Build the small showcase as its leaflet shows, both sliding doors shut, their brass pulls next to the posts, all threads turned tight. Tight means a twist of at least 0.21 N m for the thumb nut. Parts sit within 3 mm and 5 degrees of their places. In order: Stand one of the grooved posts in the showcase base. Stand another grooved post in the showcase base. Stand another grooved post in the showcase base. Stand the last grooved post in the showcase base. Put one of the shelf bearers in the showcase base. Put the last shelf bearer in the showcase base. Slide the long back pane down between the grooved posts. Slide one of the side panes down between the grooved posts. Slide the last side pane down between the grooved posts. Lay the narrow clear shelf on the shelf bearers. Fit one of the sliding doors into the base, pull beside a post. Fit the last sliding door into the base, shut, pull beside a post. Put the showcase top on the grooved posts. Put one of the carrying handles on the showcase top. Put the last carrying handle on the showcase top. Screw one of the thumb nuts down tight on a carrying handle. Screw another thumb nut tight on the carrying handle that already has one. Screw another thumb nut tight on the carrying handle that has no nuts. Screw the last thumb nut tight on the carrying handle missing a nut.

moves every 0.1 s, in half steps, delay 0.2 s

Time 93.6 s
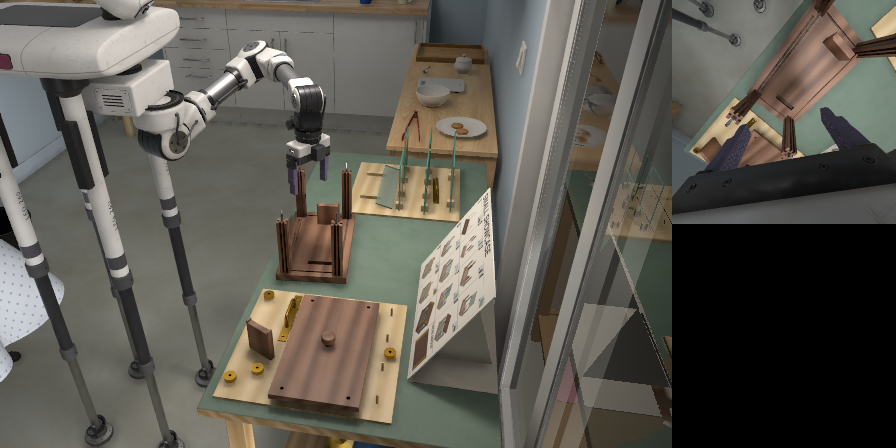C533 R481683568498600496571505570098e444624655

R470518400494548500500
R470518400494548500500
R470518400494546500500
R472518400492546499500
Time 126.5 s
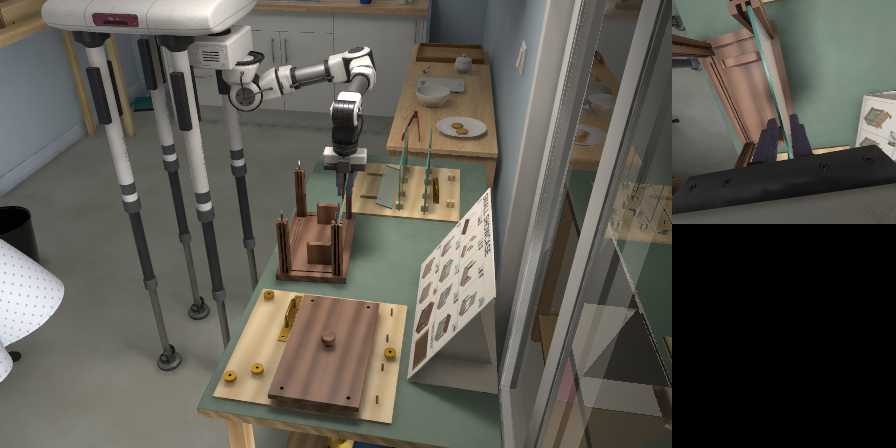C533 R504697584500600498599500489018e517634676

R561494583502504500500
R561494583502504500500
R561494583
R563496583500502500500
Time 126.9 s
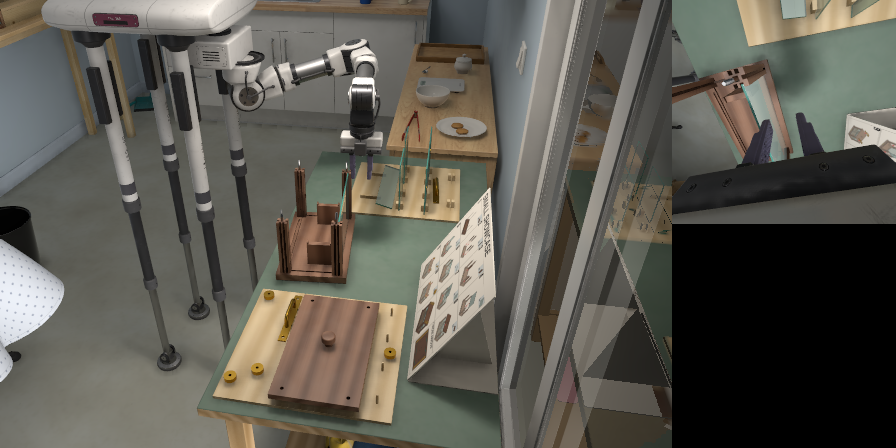C533 R518692602500600498599500487034e516633694

R563496583502504500500
R561494583502504500500
R561494583
R561494581500504500500
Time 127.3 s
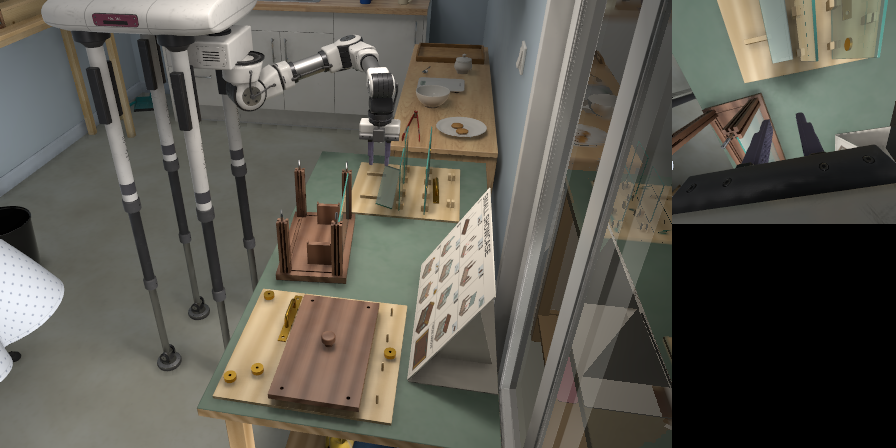C533 R532691620500600499599500484034e511634709

R561496579
R552508568502502498500
R538520553502502498500
R523526530
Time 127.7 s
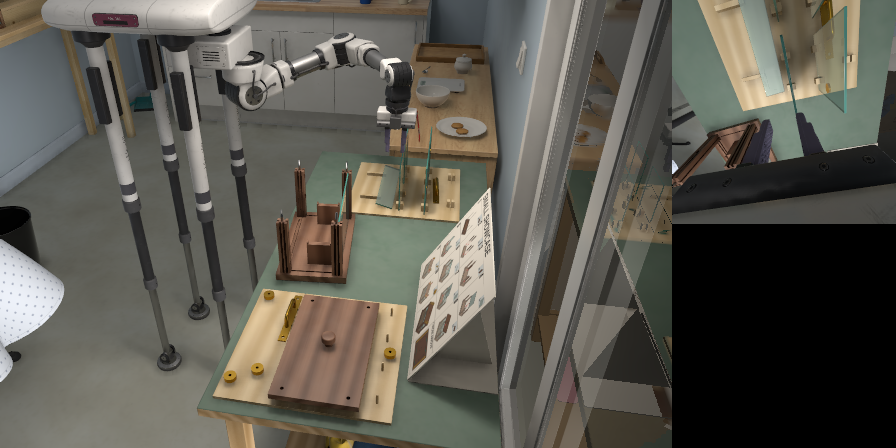C533 R545690638500600499598500482034e506636721

R509526511
R502516502500500500500
hold
hold
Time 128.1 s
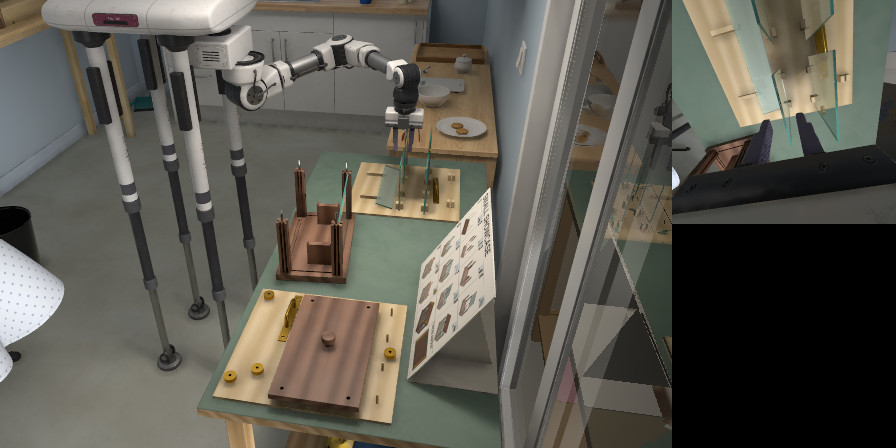C533 R551695646500600499598499481034e505639725

hold
R500500500
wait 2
R500514500
R500530500500500498500
R498542500
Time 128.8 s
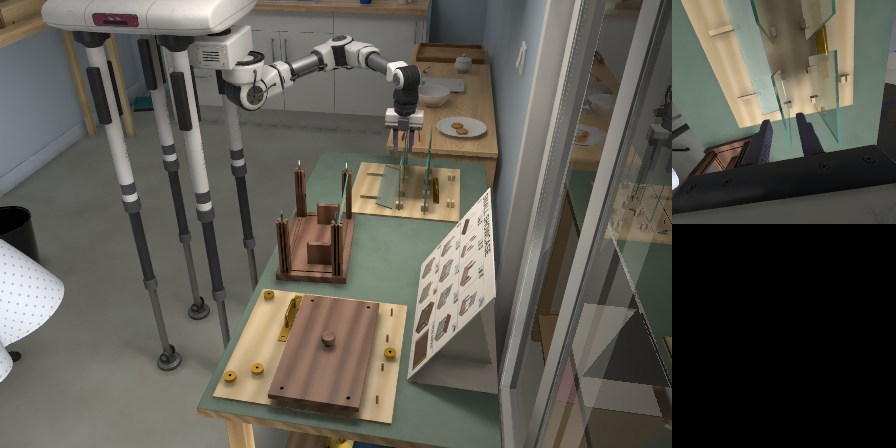C533 R551695646500600499598499481034e505639725

R498546500500500498500
R500540500
R500528500
R498514500
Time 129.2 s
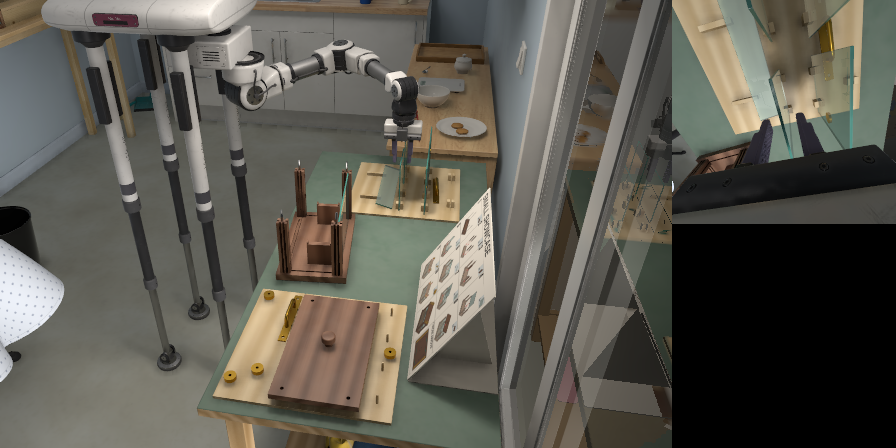C533 R550705646502600499598498481034e505643725

R500504500
hold
R500500500500500500466
hold
R500500500
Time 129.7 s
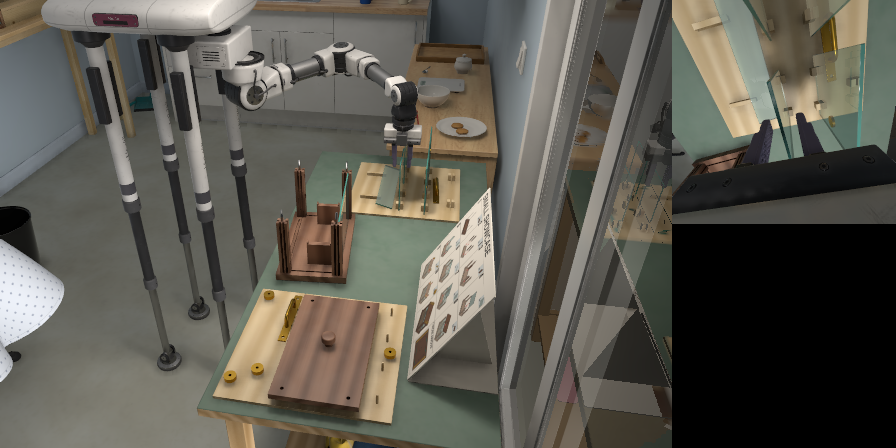C533 R550708646502600499598498481034e505644726

hold
hold
hold
hold
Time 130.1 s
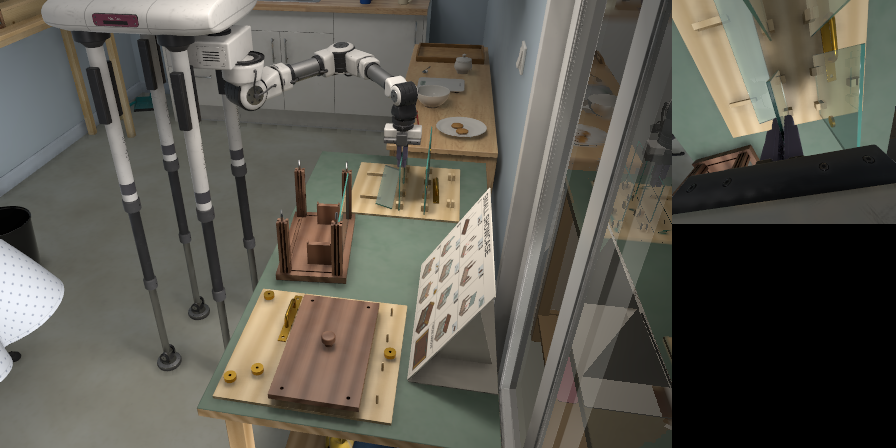C533 R550708646502600499598498481004e505644726

hold
R500484500
R500462500
R500436500
R500416500
R500402500
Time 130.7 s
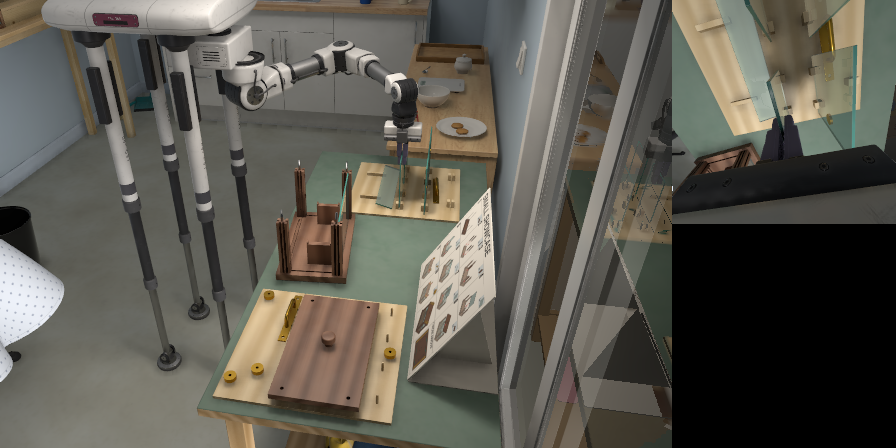C533 R550704646502600499598498481004e505643726

R498396498500502500500
R493396491500504500500
R486402479500508500500
R471418460500518500500
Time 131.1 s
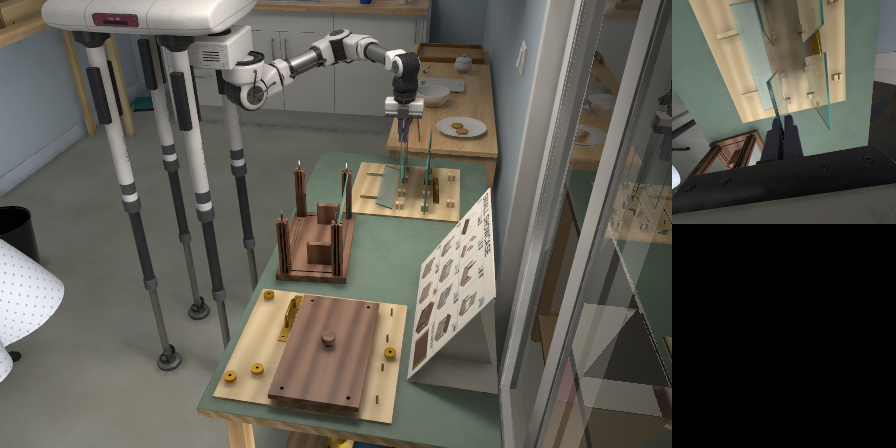C533 R550683646502600499598498480004e503633724

R457436441502528500500
R446458426502534500500
R441474419500536500500
R439484415500536502500
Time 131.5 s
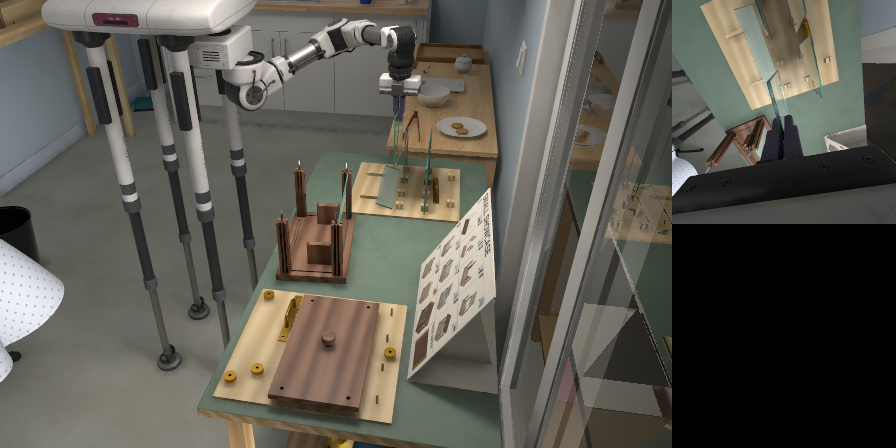C533 R545665638502600499595498468004e504624718

R439488415500536502500
R439488417500538500500
R439488417500538500500
R439486417500538500500
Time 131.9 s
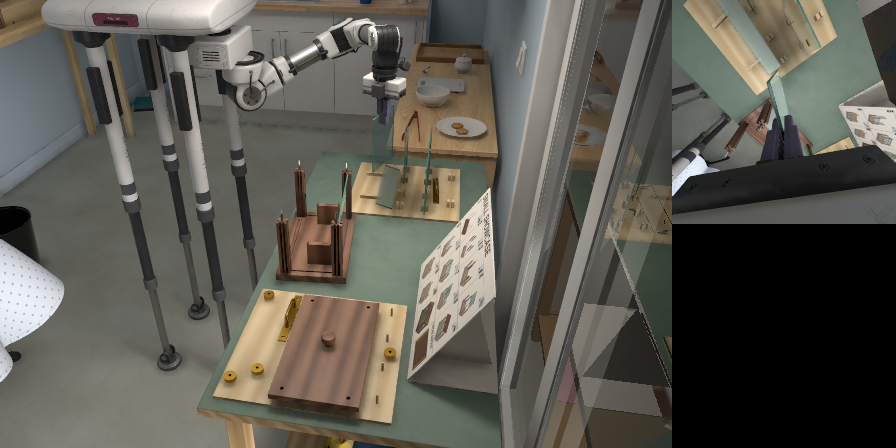C533 R533661621501600499584498446004e508621705

R439486415500538500500
R439488415500538502500
R439488417500538502500
R439488417498536500500
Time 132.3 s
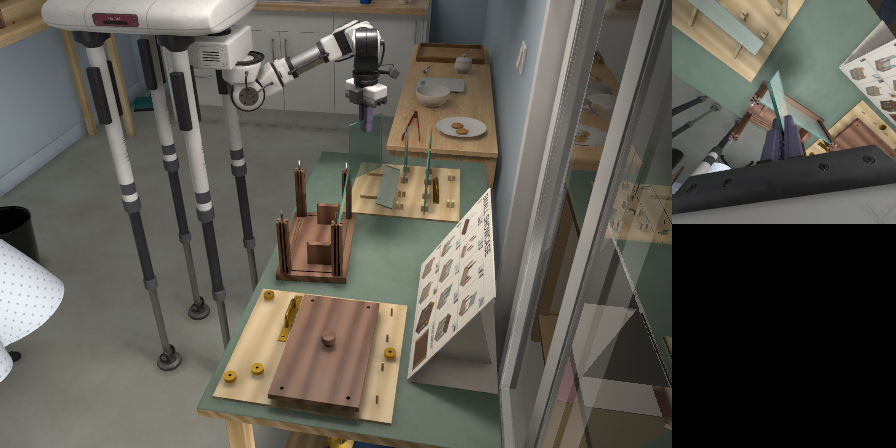C533 R518658601501600499562499422004e511619689

R439488417498536500500
R439488415500538500500
R439486415500538500500
R439486417500538500500
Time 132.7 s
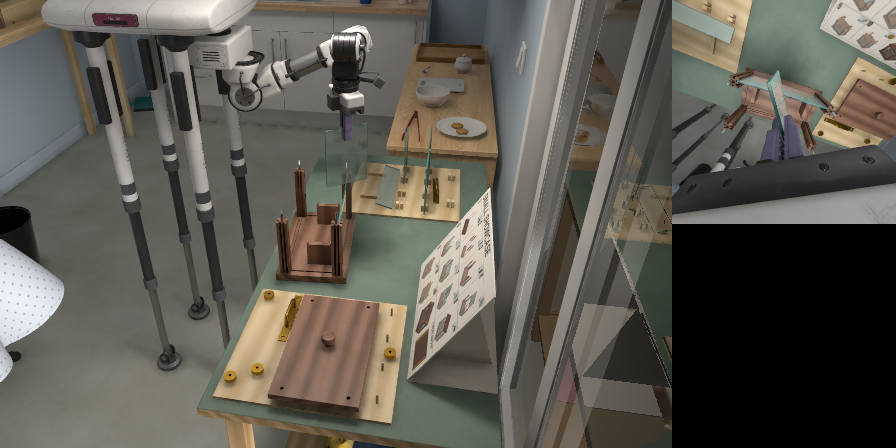C533 R504655582500600499538499408004e512618670

R439488417498538500500
R441494419498536500500
R446504426500532500500
R459526445500524500500
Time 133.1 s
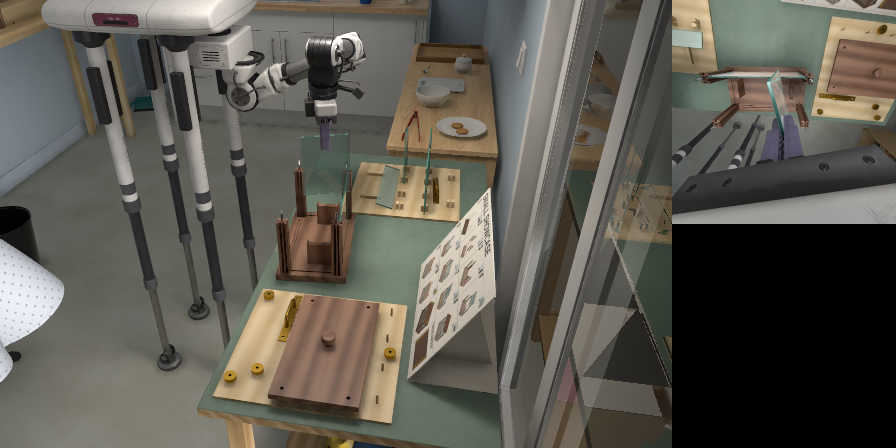C533 R490652563500600499510499400004e507618650

R475542466498516500500
R491542485
R498532494
R500516500500500500500
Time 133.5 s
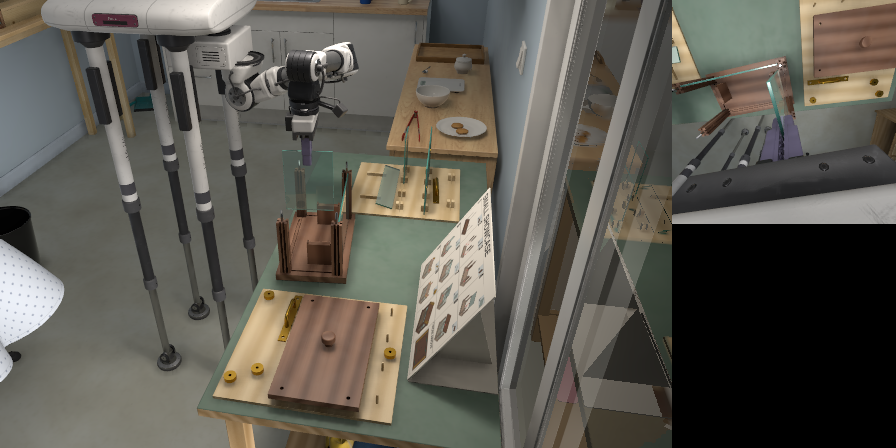C533 R482656552500600500492500400004e503621637

hold
R500500500
R500500500
hold
hold
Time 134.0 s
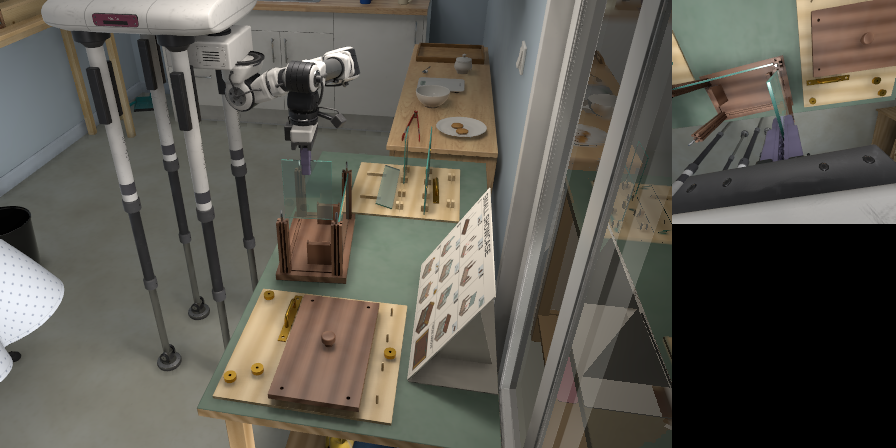C533 R481662550500600499490499401004e503623637

hold
R500502500
R500506498
R502508498502500500500
R502508498
R500508500
R500508500
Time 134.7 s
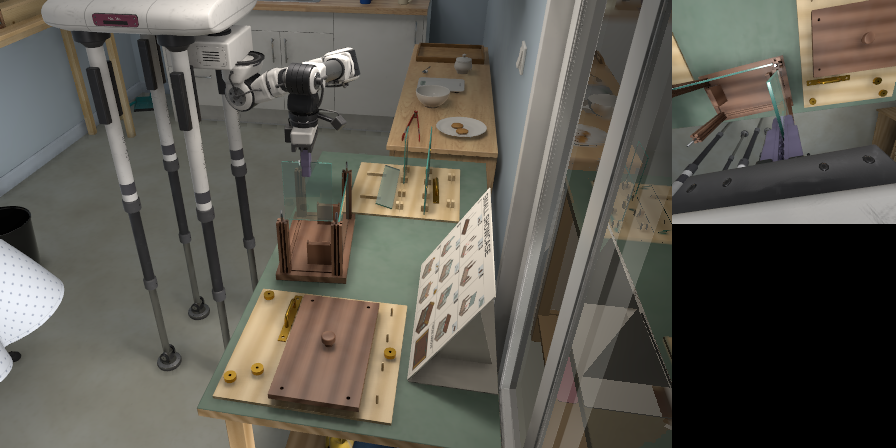C533 R481663550500600500490500401004e503623636

R500508500
R500506500
R500504500
hold
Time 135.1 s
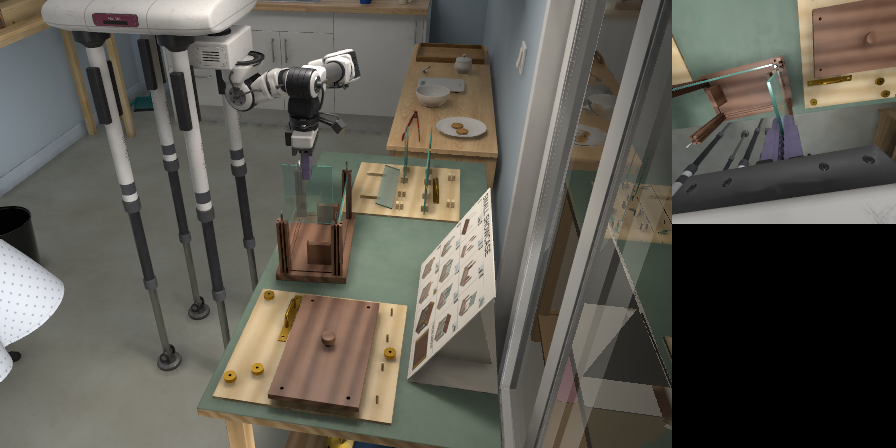C533 R481665550500600500490500401004e504624636

hold
hold
R500516500
R500538500
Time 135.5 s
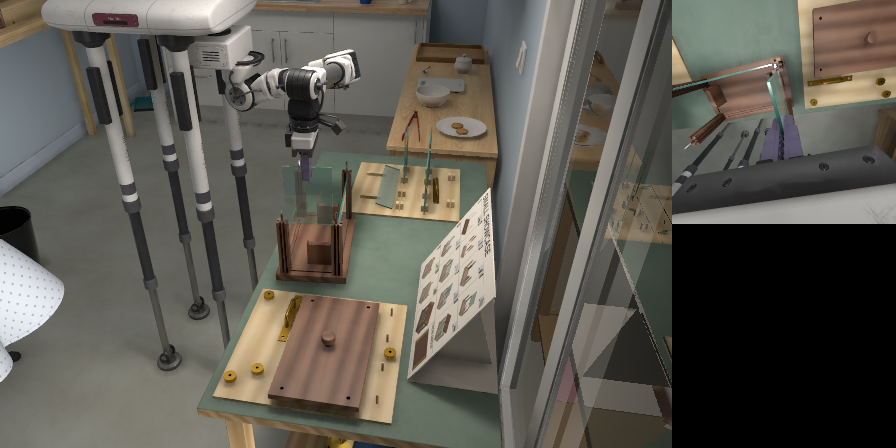C533 R481666550500600500490500401004e504625636

R500564500
R498582500
R498592500
R498594500500500498500
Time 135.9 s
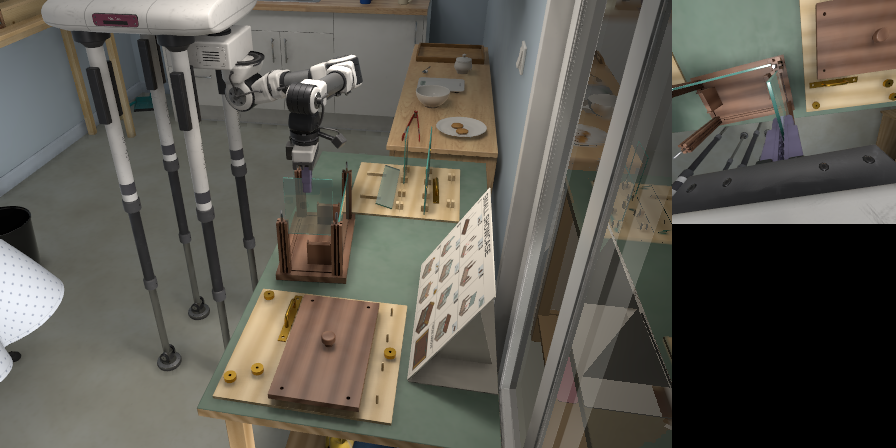C533 R481676550500600500490500401004e505628636

R500588502
R500576502
R500556500
R498536500
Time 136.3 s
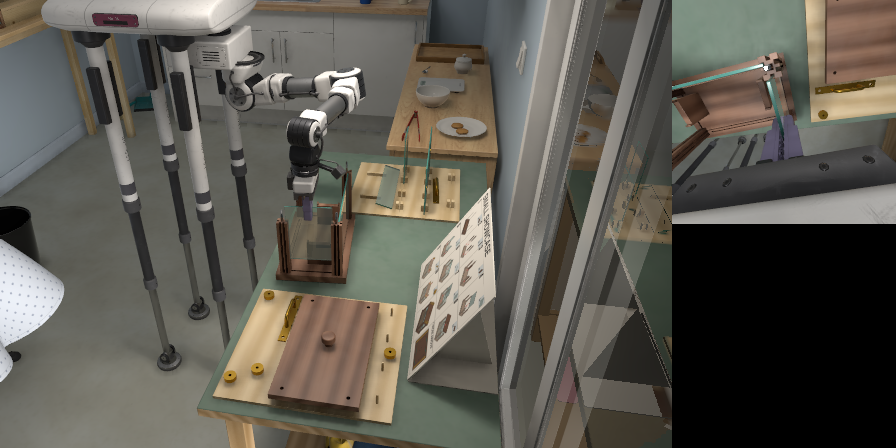C533 R481696550501600500489500401004e508637637

R498518500
R500504500
hold
hold
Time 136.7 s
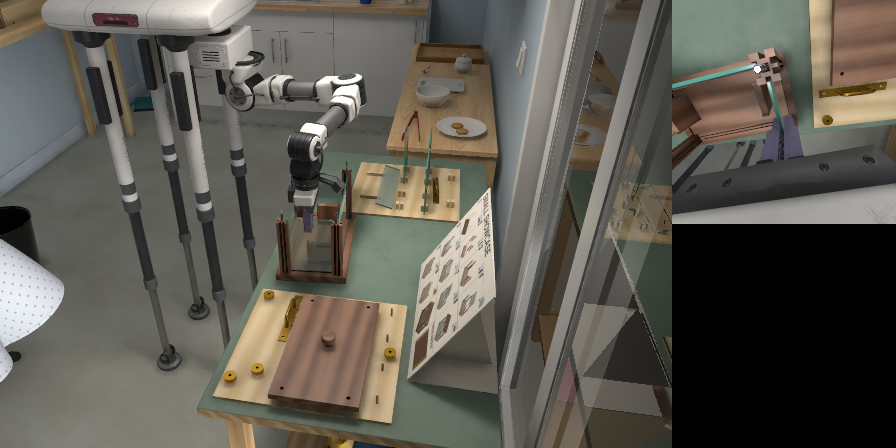C533 R480703550501600500489500401004e509642636

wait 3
R500500500
R500502500500500498500
R500504500
R500506500
R500508500
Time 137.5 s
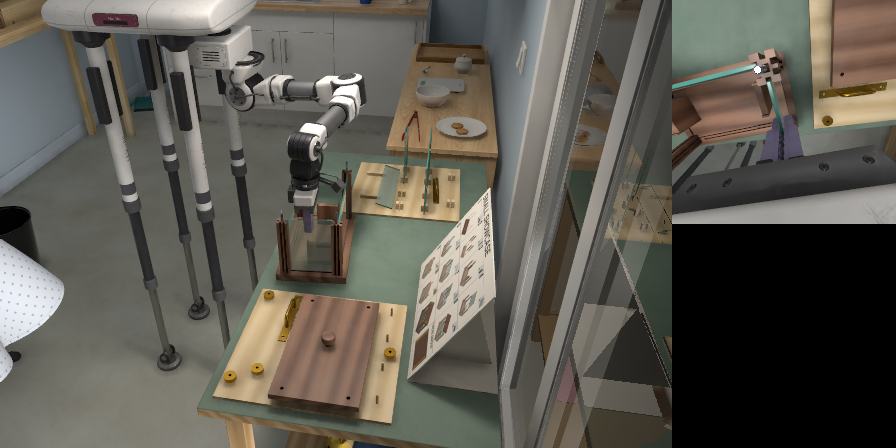C533 R480703550501600500489500401004e509642636

R500508500
R500506500
R502506500498500502500
R502506500498500504500
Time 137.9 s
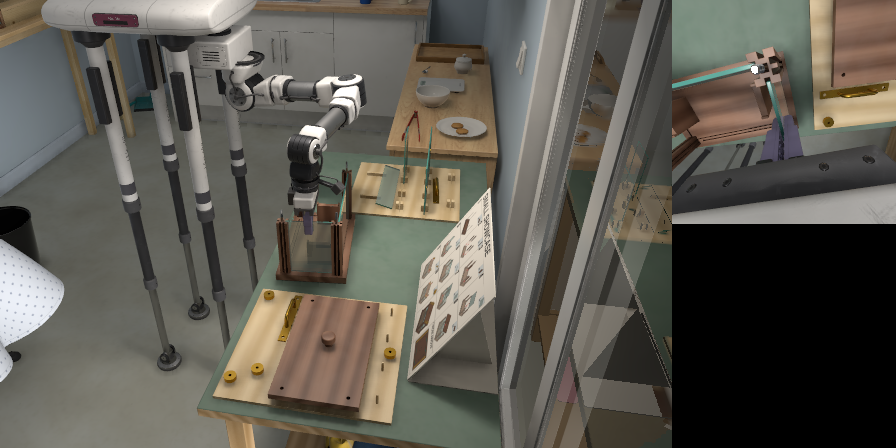C533 R480705550502600500489500401004e509642636

R502504500
R500502500500500502500
hold
hold
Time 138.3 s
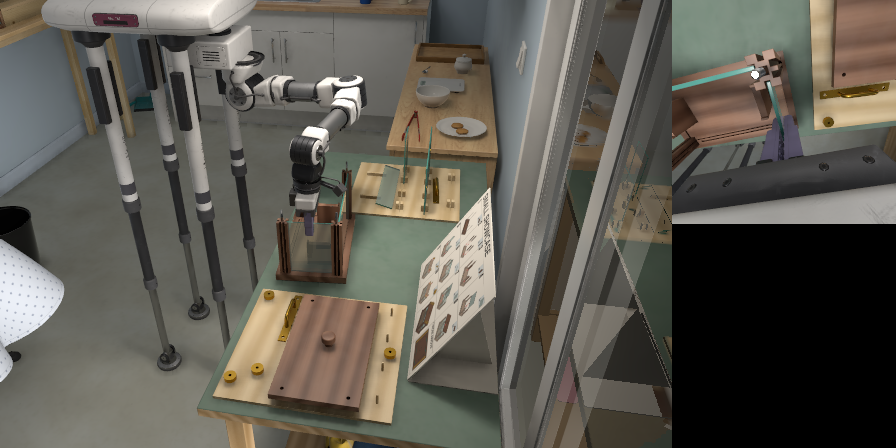C533 R481706550500600499489499401004e509643637

R500504500500500500515
hold
hold
hold
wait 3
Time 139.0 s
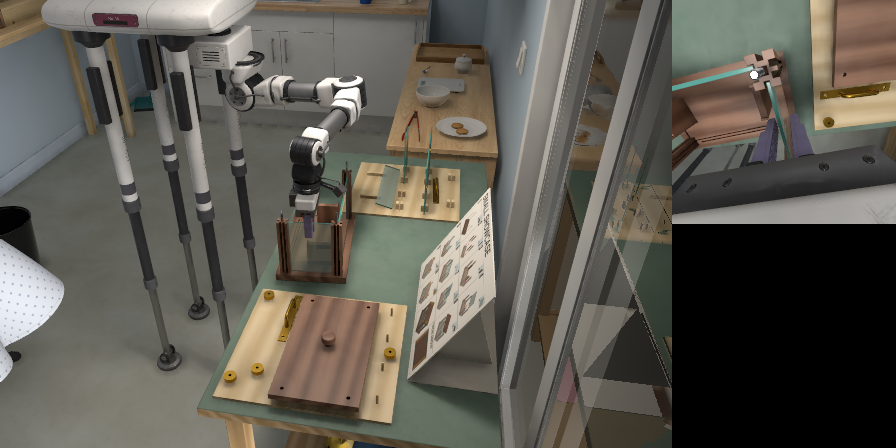C533 R481706550500600499489499401019e509644637

hold
hold
R500482500
R500460502
R500434504
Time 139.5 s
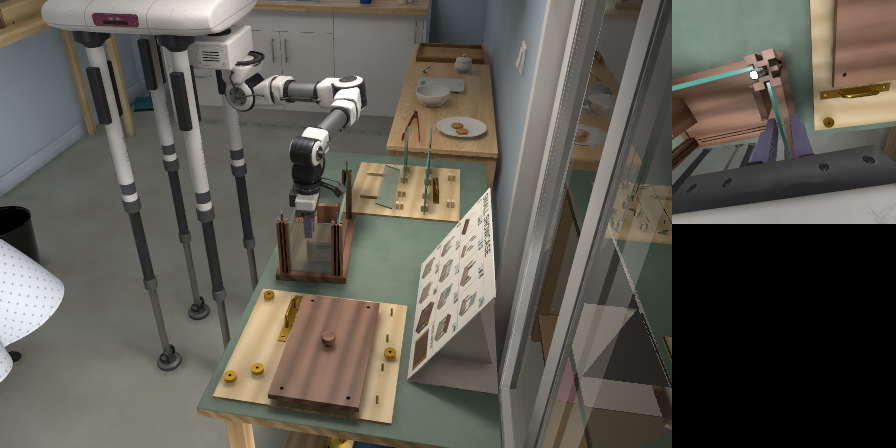C533 R481706550500600499489499401019e509644637

R505416508500498502516
R519420533500490500500
R533438560500482500500
R545466579500476500500
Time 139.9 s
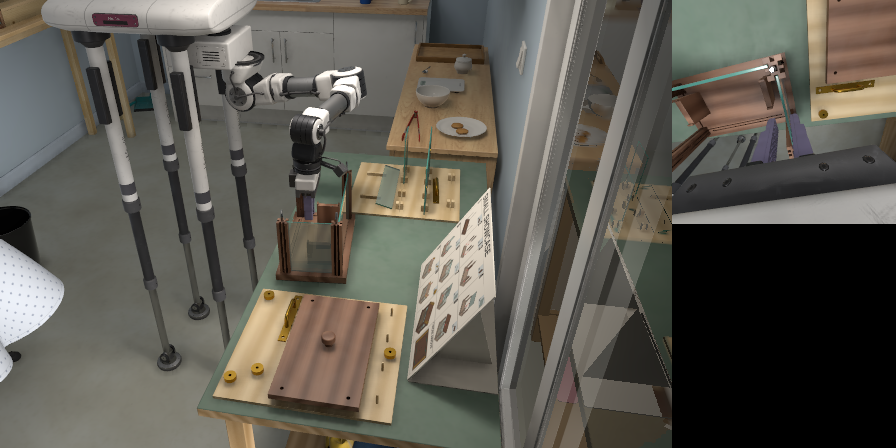C533 R482691552499600499491499400019e509637638

R551490588502472500500
R554502594502470500500
R552504594500470500500
R552504594500472500500
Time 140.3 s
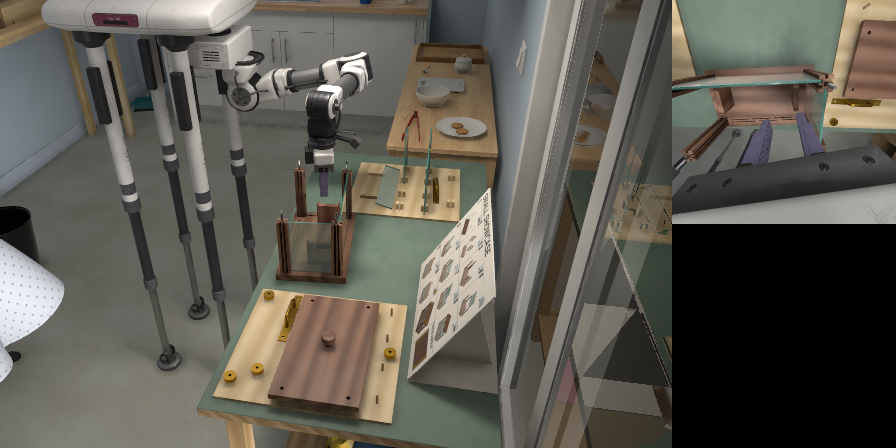C533 R492684569500600499510499401035e514632655

R554504594502472502500e508510598
R554504594502472502500
R552504592502472500500
R552504594502472500500
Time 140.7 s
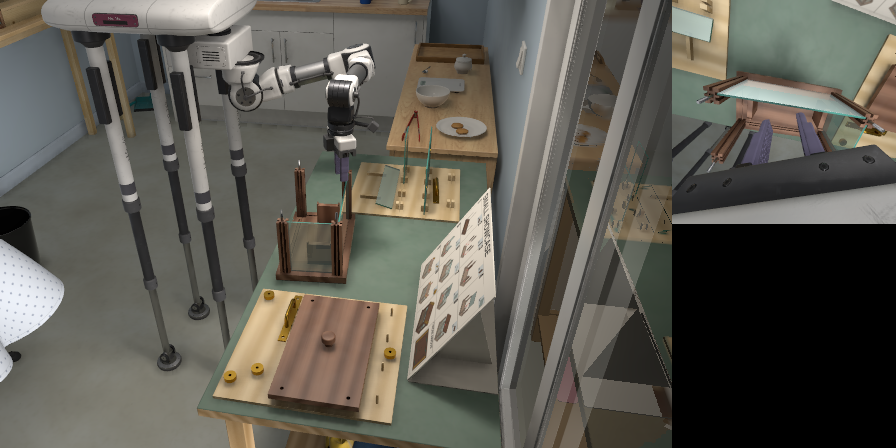C533 R504685590499600499532499405035e517632678

R552504594500472500500
R554504594500470500500
R554504592502470500500
R552504592502472500500
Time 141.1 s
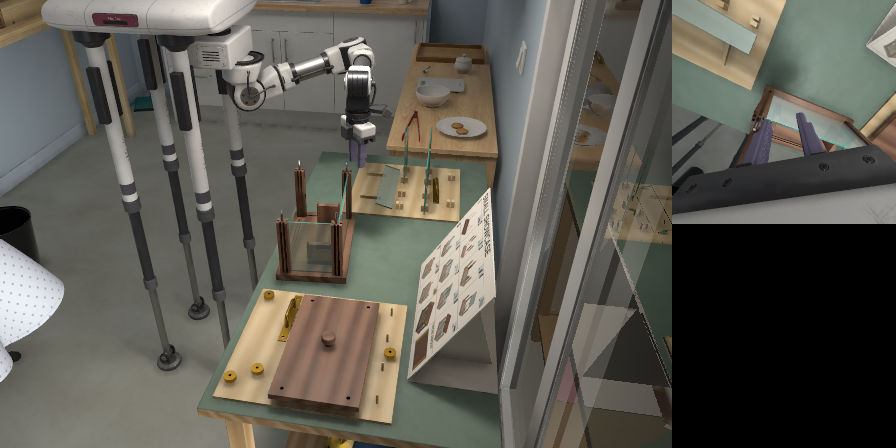C533 R515686611500600499551499414035e514634699

R552504594500472500500
R554502594500472500500
R554502594502470500500
R552504592502470500500
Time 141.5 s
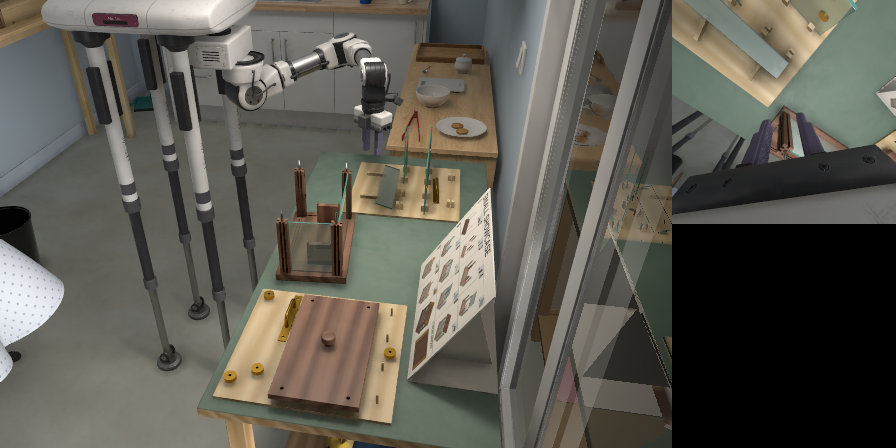C533 R527687631500600499569499428035e507635718

R554504594500472500500
R554504594500472500500
R552504594500472500500
R552504592502472498500
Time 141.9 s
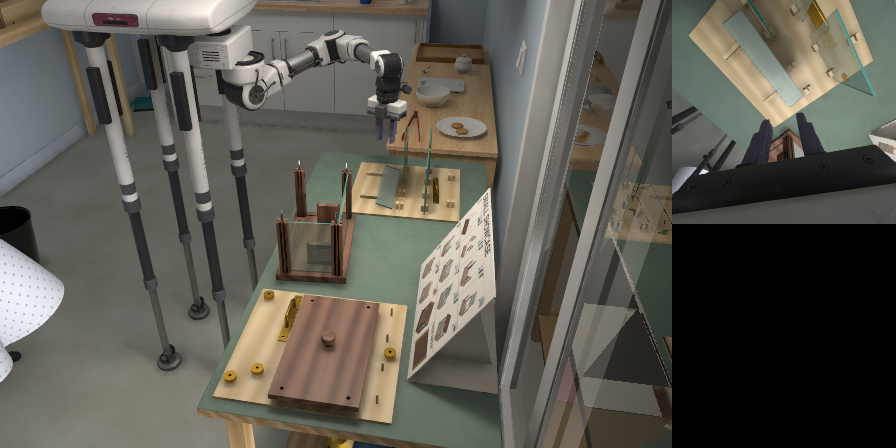C533 R539688652500600499583500445035e499636732

R554504592502470498500
R554504594500470500500
R552506592500472500500
R543514579500476500500
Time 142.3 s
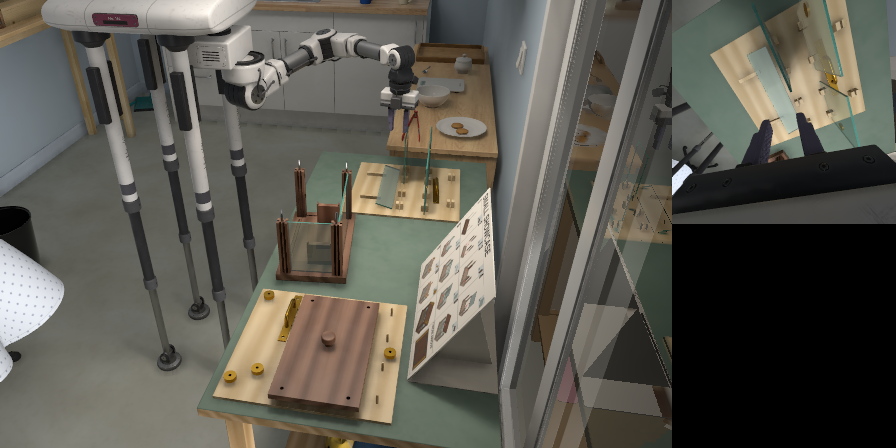C533 R549688670501600499592499462035e492637740

R533524562502482500500
R521530534502490498500
R509528513
R500518502
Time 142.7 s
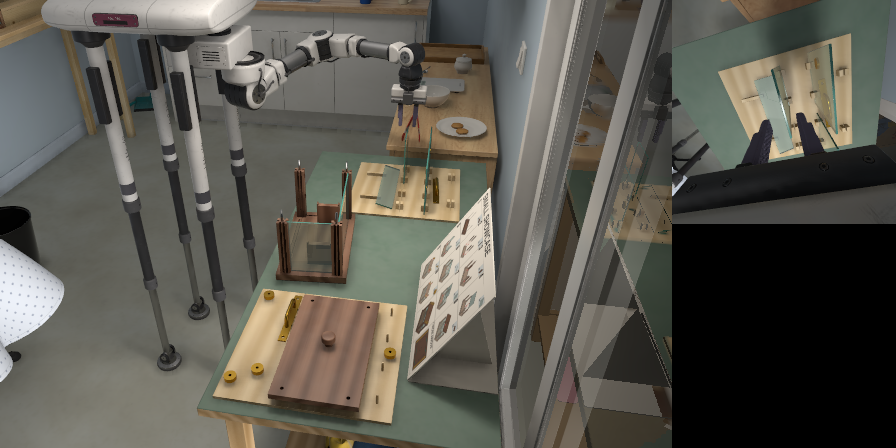C533 R559692689500600500598500480035e488639744

R500504500500500500500
hold
hold
R500500498
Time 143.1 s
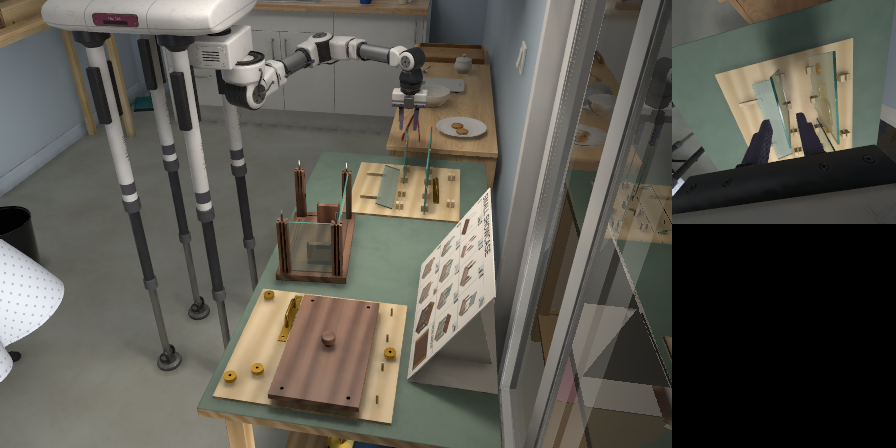C533 R560695689501600499598499481035e488641745

hold
hold
hold
R498514500500500498500
R496530500498500496500
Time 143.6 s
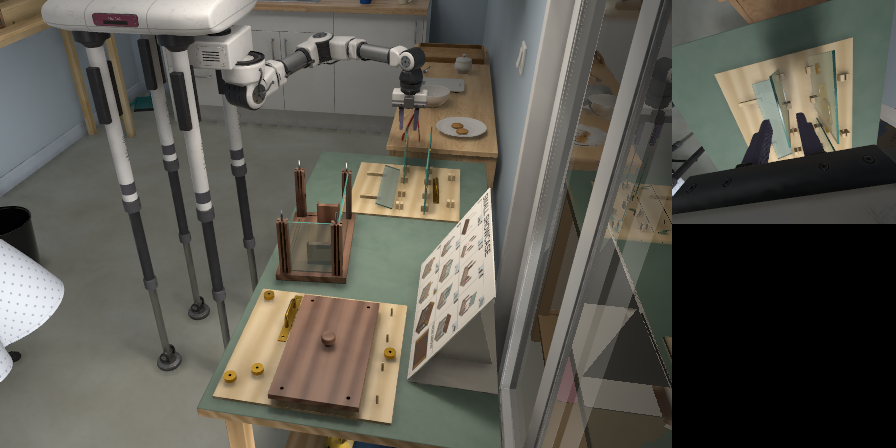C533 R560695689501600499598499480035e488641745

R496542500
R498548500
R500542500
R500530500
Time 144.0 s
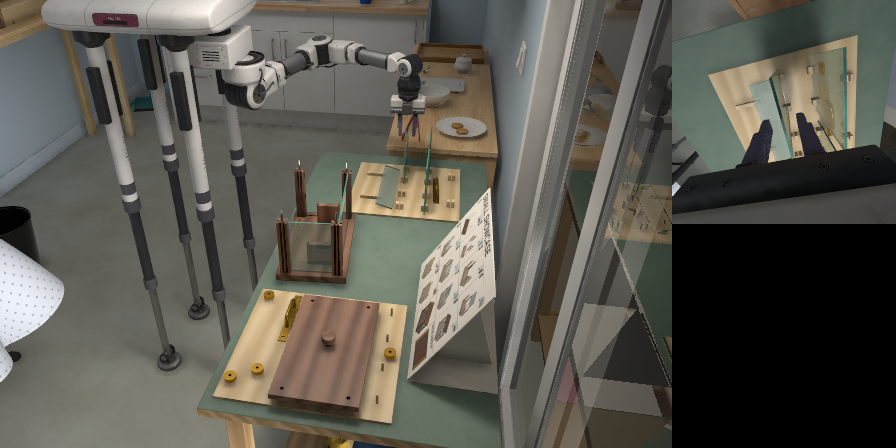C533 R559702689502600498598497480035e487644746

R500514500
R500504500
hold
R500500500500500500466
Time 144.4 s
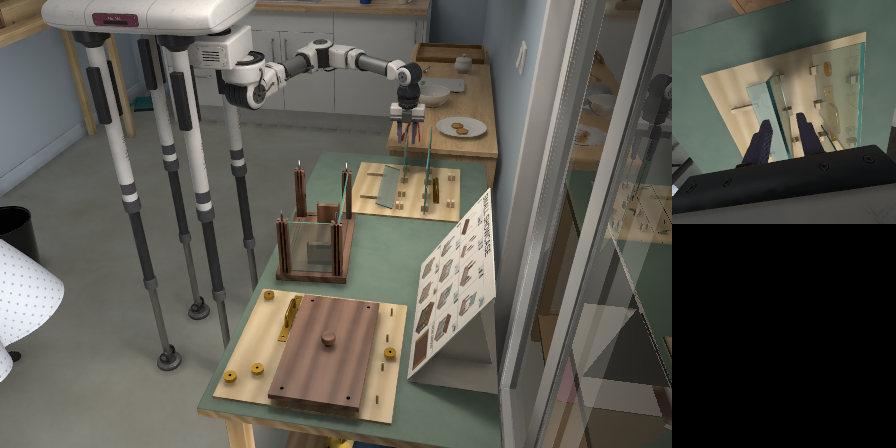C533 R559708689502600498598497480035e487648747

hold
hold
hold
hold
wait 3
